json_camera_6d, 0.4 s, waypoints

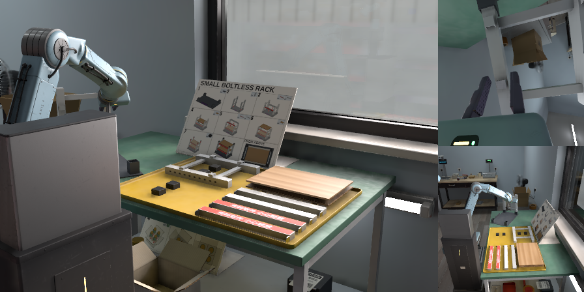R -414 -135 1712, -39 37 85, -88 12 -45, 36. Base. Camera 492, 0 -97 -26
{"arm": {"position": [-0.414, -0.135, 1.712], "rotation": [0.271, 0.923, -0.275, -0.882, 0.124, -0.455], "gripper": 0.036}, "base": [0.000, 0.000, 0.000]}

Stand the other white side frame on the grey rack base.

{"arm": {"position": [-0.428, -0.117, 1.615], "rotation": [0.272, 0.922, -0.275, -0.881, 0.124, -0.456], "gripper": 0.036}, "base": [0.000, 0.000, 0.000]}
